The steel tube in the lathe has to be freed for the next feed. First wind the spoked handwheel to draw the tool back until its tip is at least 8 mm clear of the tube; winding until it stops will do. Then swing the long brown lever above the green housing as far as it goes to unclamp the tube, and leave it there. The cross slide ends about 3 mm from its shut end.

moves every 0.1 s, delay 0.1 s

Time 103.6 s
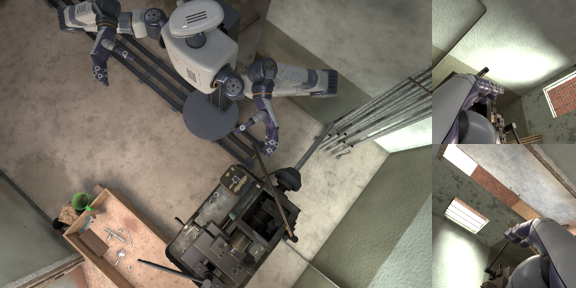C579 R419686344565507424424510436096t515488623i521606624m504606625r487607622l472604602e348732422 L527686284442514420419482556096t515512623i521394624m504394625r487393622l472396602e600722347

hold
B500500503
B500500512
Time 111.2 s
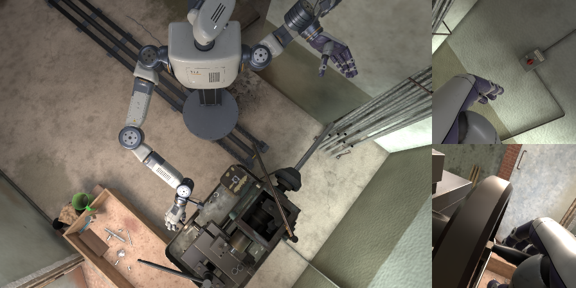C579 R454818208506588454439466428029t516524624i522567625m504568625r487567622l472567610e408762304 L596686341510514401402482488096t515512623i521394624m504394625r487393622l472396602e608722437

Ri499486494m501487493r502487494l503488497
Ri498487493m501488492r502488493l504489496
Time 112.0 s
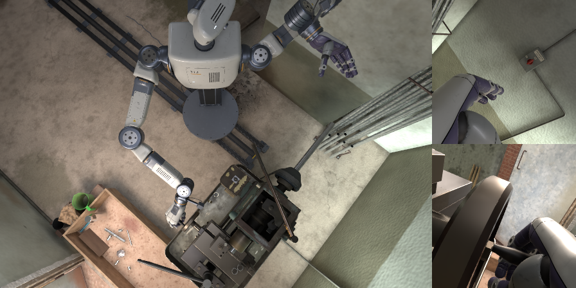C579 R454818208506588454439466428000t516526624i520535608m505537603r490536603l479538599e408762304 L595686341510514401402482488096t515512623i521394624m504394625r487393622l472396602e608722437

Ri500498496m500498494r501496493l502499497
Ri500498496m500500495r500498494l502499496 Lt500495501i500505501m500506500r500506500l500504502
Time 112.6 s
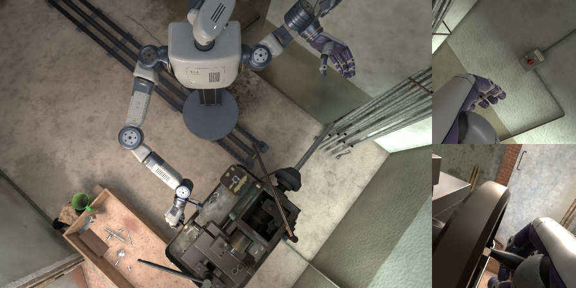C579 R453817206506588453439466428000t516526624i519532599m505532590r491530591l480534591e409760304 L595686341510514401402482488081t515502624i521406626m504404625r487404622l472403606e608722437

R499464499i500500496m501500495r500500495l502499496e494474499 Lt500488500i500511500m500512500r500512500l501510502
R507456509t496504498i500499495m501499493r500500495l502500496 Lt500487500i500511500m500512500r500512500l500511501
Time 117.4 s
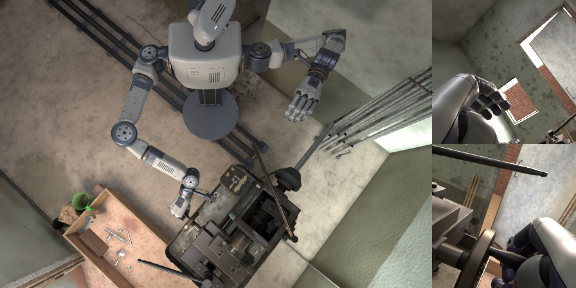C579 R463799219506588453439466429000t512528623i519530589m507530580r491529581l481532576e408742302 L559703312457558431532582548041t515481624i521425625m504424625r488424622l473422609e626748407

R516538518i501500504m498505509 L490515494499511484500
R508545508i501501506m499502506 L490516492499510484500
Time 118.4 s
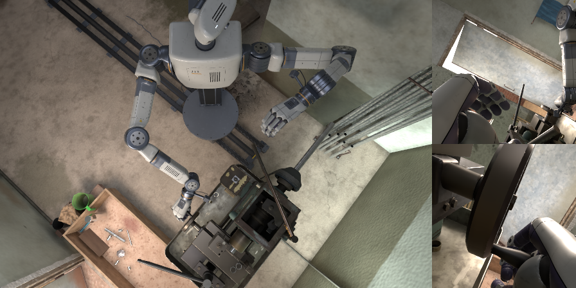C579 R458824211504587451440463429000t512526623i520531593m506533587r491530582l481532577e414757302 L548721303473578443585547524041t515481624i521425625m504424625r488424622l473422609e628740382

R487474488 L492511496500505492500
R495477495 L497507499500503495500
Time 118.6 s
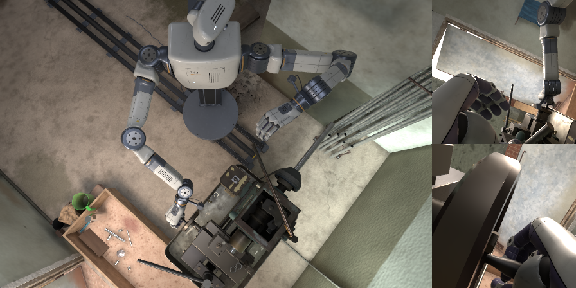C579 R453820206505588452439465429000t512526623i520531593m506533587r491530582l481532577e412754302 L544725301477580445590539520041t515481624i521425625m504424625r488424622l473422609e628739377

R499486499 L499504500500502497500
Rt500502499m500499499
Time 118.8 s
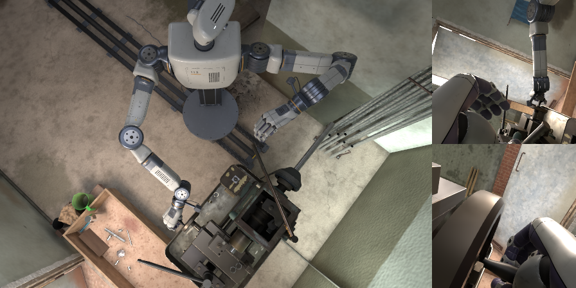C579 R451815205505588453439465429000t512527623i519531594m506534587r491531583l481532577e411752302 L544726301479581445592535517041t515481624i521425625m504424625r488424622l473422609e627739375

Ri500499498m500498498
Ri500499496m501498497r499499498
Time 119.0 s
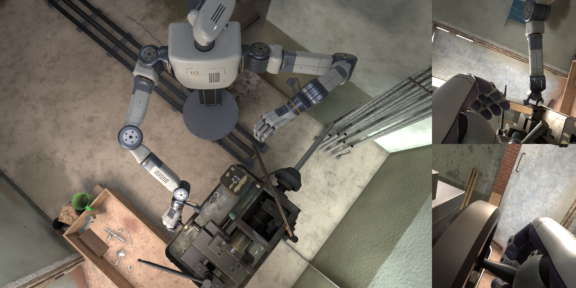C579 R451814204506588453439466428000t512527623i519531594m505534588r491531583l481532577e410751302 L543727300480581446593534516041t515481624i521425625m504424625r488424622l473422609e627739374

Ri499499496m501498497
R502497501i499498496m501498496
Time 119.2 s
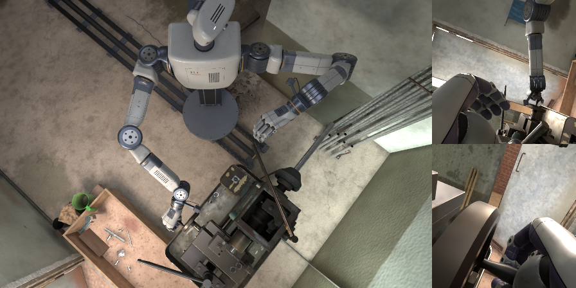C579 R451814204506588453439466429000t512527622i519531593m506533587r491531583l481532577e410751302 L543727300480582446593534517041t515481624i521425625m504424625r488424622l473422609e627739374

Rr500500499
hold
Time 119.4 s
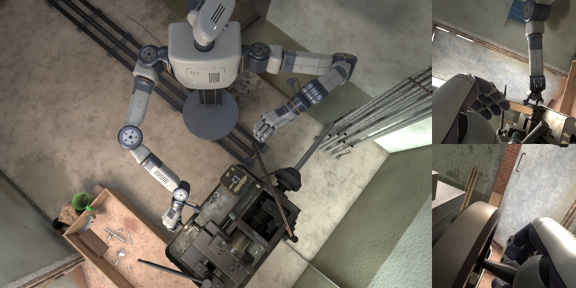C579 R451814204506588453439466428000t512527622i519531592m506533587r490530583l481532576e410751302 L543727300480582446593534517041t515481624i521425625m504424625r488424622l473422609e627739374

hold
R496498511500499498500t500501500i500500501m499500500 L500506498t500495500i500505500m500505500r500505500l500506500
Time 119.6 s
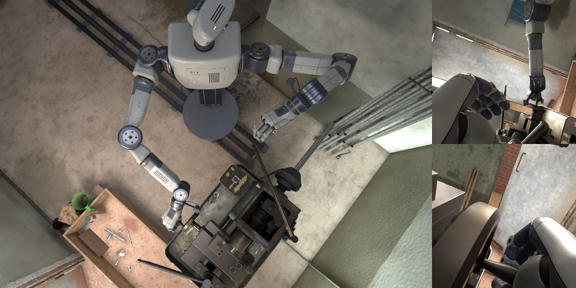C579 R451814204506588453439466428000t512527622i519531592m506533587r491531583l481532576e410751302 L543727300480582446593534517041t515481624i521425625m504424625r488424622l473422609e627739374

R490499521499499496500i501500500m499500500r500499500l501500500 L499512494
R483496532499498494500t500498500i500500499m500500499r500501500l499501500 L497520489i500505500m500505500r500505500l500505500e500501501
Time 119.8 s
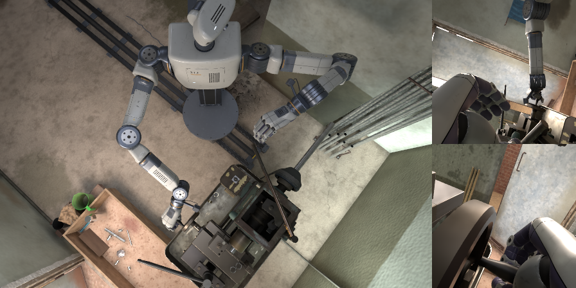C579 R450814206508588453439467428000t512528622i519532594m506534588r491531583l481532576e409751302 L543728299480582446592534517037t515479624i521428625m504427625r488426622l473425609e627739374

R480490539498498493500t500496500i500501499m500501499r499502501l499501501 L495524486t500496500m500501500e500501499
R478481540498498492500t500494500i500502500m500504501r499503501l499503503 L494526485t501487497i500506498m500503499e500502497
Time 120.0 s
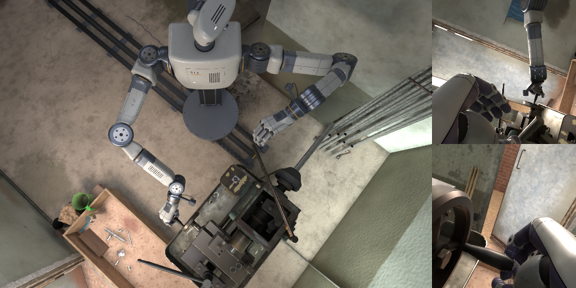C579 R447814212512587452439468428000t512527622i519533595m506533587r491531583l480532576e401750305 L543733296480582446592534517031t515477624i521430625m504430625r488429622l473428609e627739374

R481477539498497492500t501480502i502522522m499524524r497530529l498517525 L494527484t500497500i500502500m500501500
R485477530498497493500t502481502i502540529m499533531r498540534l495539534 L495524484t499503501i500499501
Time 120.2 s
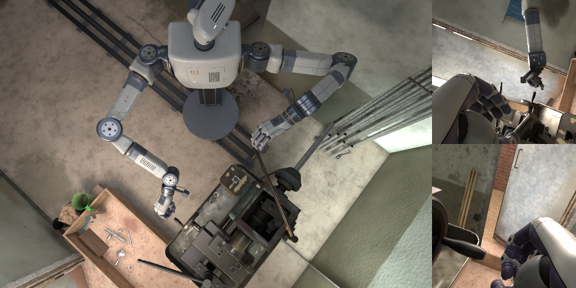C579 R442809221517585450438470427000t512523622i519534595m505536589r490533585l479534579e391747309 L541738294480581446592534517022t516470623i521434624m504431625r488430622l473428609e627740374

R489480523499498494500i501540524m499540529r498538527l495542526 L496520486i500497501
R493483515500499495500t502494500i500529509m499529514r500523510l496534508 L497514490
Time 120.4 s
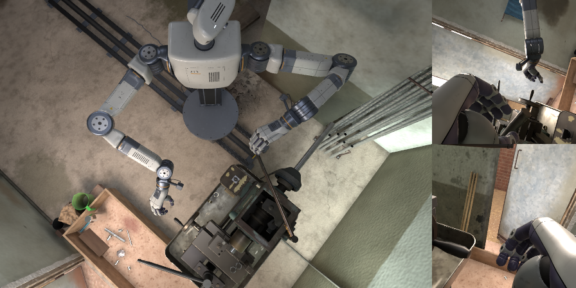C579 R439803227523583449438472427046t514507624i521569622m505567618r488568617l475568611e380744316 L540744290480582446593534517028t515474624i521432626m504431625r488430622l473428609e627741371

R496488511500499497500i500518503m500520506r500518504l498519499 L497509494
R498493506i500511501m500511502l499510498 L499505497
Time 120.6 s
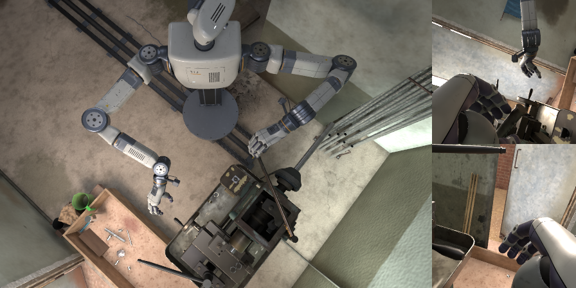C579 R439801229525582449438474426059t514506624i521579624m504580623r488576619l474581611e378743317 L540745288480581446592534517029t515475625i521431625m504431625r488430622l473428609e627741371

Ri500507501m500507502r500510502l499508498
Rr500505501
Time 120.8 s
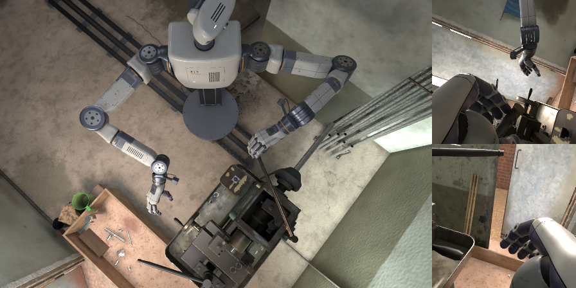C579 R438800230526582449438474426067t515505624i521587625m504587624r488585621l473586610e377742319 L540746288480581446593534516029t515475625i521431625m504431625r488430622l473428609e627741370

Ri500502500 L500500500
hold
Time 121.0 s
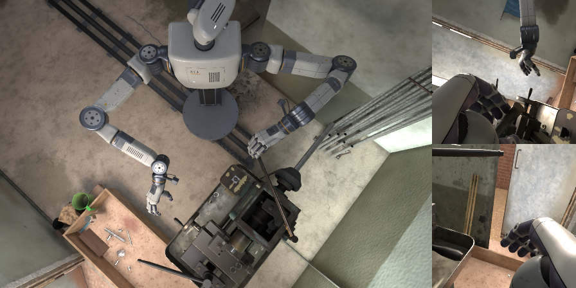C579 R438800230526582449438474426069t515505624i521589626m504589625r488589622l472591609e377742319 L540746288480581446592534517029t515475625i521431625m504431625r488430622l473428609e627741370

Rr500501500
hold
L499500499
hold
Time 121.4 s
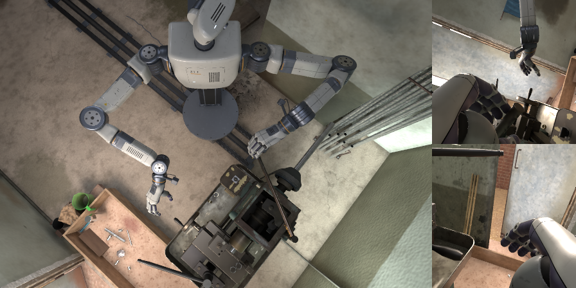C579 R438800230526582449438474426070t515505624i521589625m504589626r488590622l472591609e377742319 L540746288480581446592534517029t515475625i521431625m504431625r488430622l473428609e627741370

hold
hold
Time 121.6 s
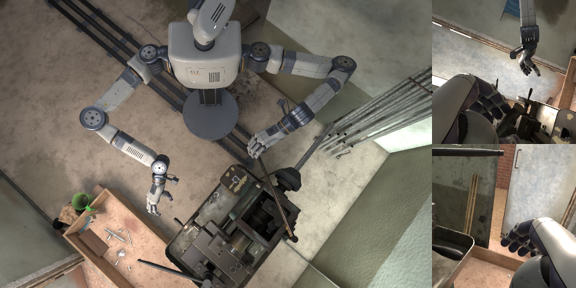C579 R438800230526582449438474426070t515505624i521589625m504589626r488590622l472591609e377742319 L539746288480581446592534517029t515475625i521431625m504431625r488430622l473428609e627741370

Lt500494500i500505500m500505500r500505500l500505500
hold
Lt500494500i500505500m500505500r500505500l500505500
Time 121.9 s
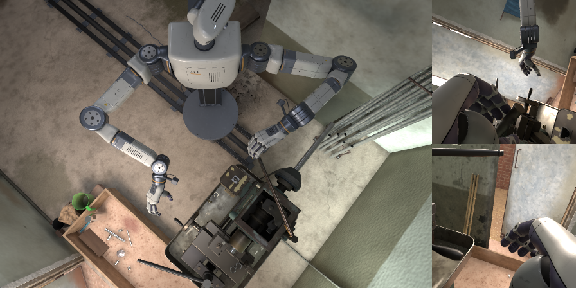C579 R438800230526582449438474426070t515505624i521589625m504589626r488590622l472591609e377742319 L539746288480581446592534517022t515471625i521435625m504434625r488433622l472432609e627741370

Lt500495500i500505500m500505500r500505500l500505500
Lt500495500i500505500m500505500r500505500l500505500
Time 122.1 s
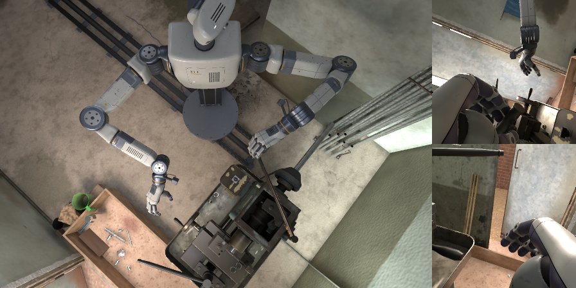C579 R438800230526582449438474426070t515505624i521589625m504589626r488590622l472591609e377742319 L539746288480581446592534517018t515469625i521436625m504436625r488435622l472433609e627741370

Lt500495500i500500499m500505500r500505500l500505500
Lt500495500i500499500m500499500r500505500l500505500
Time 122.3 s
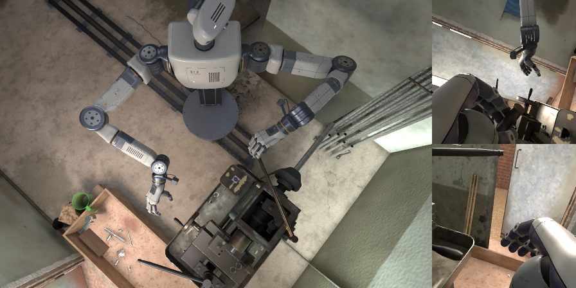C579 R438800230526582449438474426070t515505624i521589625m504589626r488590622l472591609e377742319 L539746288480581446592534517013t515466625i521438626m504438626r488439622l472437609e627741370

L501500500t500499499i500502499m500501499r500505500l500505500
Lt501486495i500510498m500505498r500504500
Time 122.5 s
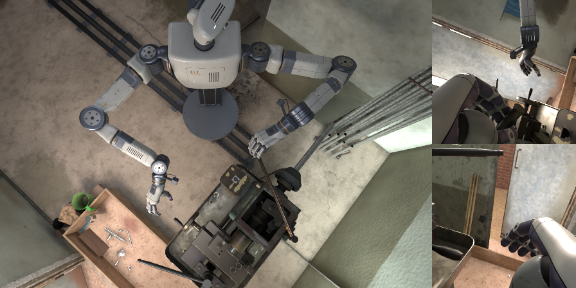C579 R438800230526582449438474426070t515505624i521589625m504589626r488590622l472591609e377742319 L539746288480581446593534517013t515465625i521436625m504438626r488442622l472440609e627741370

Lt503475489i499517495m500510496
Lt504466483i499521492m501512495r501505498
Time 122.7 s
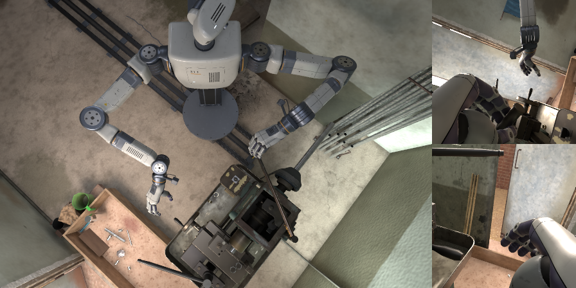C579 R438800230526582449438474426070t515505624i521589625m504589626r488590622l472591609e377742319 L539746288480581446593534517010t515463624i521438625m504439625r487444622l472442609e627741370

Lt504467483r501506498
Lm501512495l500501500
Lr500505498
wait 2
